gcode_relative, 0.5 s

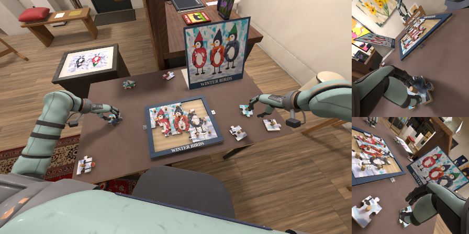R 449 -263 113, 0 1 -100, 77 64 0, 26, tips 13 20 104, 20 59 106, 6 59 105. L 372 387 23, 0 0 -100, -57 82 0, 26, tips 13 -20 105, 20 -58 106, 5 -59 106. Camera 142 -7 530, 48 13 -87, 18 -98 -4

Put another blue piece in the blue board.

T1 G91 G1 X0.0 Y0.0 Z0.0 A0.0 B0.0 C0.0 S26.7
T2 G91 G1 X0.0 Y0.0 Z0.0 A0.0 B0.0 C0.0 S5.5
T2 M100 (thumb) 0.0 -9.9 0.0
T2 M100 (index) 0.1 12.0 0.1
T2 M100 (middle) 0.0 11.2 0.1
